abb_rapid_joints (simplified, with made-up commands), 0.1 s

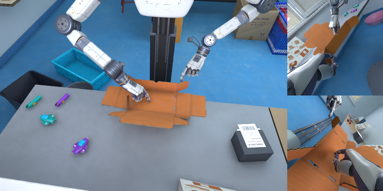R joints 31 46 -77 103 62 -33 -45, 378 -94 772, 18 3 -98, 0 100 3, 0, tips 32 78 95, 29 110 122, 5 40 64, -10 38 59, -22 38 54. L joints -44 55 -38 127 -43 -30 64, 168 176 791, 11 -7 -99, -84 52 -12, 0, tips 33 -78 95, 29 -109 122, 5 -40 64, -10 -38 58, -22 -38 54. Torso joints 798. Base. Camera 1093 57 1608, -67 -11 -74, -14 99 -1
T_ROB_R: MoveAbsJ [30.7,46.0,-76.9,103.0,62.0,-33.0,-45.0], v10, fine, tool0;
T_ROB_R: g_MoveTo 0.0;
T_ROB_R: Set_thumb [32.3,78.3,94.6];
T_ROB_R: Set_index [28.7,110.1,121.7];
T_ROB_R: Set_middle [5.5,40.4,63.9];
T_ROB_R: Set_ring [-10.0,37.8,58.9];
T_ROB_R: Set_little [-22.0,37.6,54.4];
T_ROB_L: MoveAbsJ [-44.2,55.1,-37.7,127.5,-42.6,-29.5,63.7], v10, fine, tool0;
T_ROB_L: g_MoveTo 0.0;
T_ROB_L: Set_thumb [33.0,-78.4,94.6];
T_ROB_L: Set_index [28.9,-109.3,121.7];
T_ROB_L: Set_middle [5.5,-40.1,63.8];
T_ROB_L: Set_ring [-10.1,-38.0,58.3];
T_ROB_L: Set_little [-22.1,-37.8,54.1];
Set_torso [797.7];
Set_base [0.0,0.0,0.0];

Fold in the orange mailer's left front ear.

T_ROB_R: MoveAbsJ [30.5,45.5,-77.0,102.7,59.6,-34.2,-43.7], v50, fine, tool0;
T_ROB_R: Set_thumb [32.3,78.4,94.5];
T_ROB_R: Set_index [31.8,104.6,122.7];
T_ROB_R: Set_middle [5.4,40.4,63.8];
T_ROB_R: Set_ring [-10.0,37.9,59.0];
T_ROB_R: Set_little [-21.9,37.4,54.3];
T_ROB_L: MoveAbsJ [-43.7,55.8,-37.6,127.4,-41.9,-29.2,63.7], v30, fine, tool0;
T_ROB_L: Set_index [28.3,-109.3,121.8];
T_ROB_L: Set_middle [5.4,-40.1,63.8];
T_ROB_L: Set_ring [-10.2,-38.1,58.3];
T_ROB_L: Set_little [-21.9,-37.8,54.1];
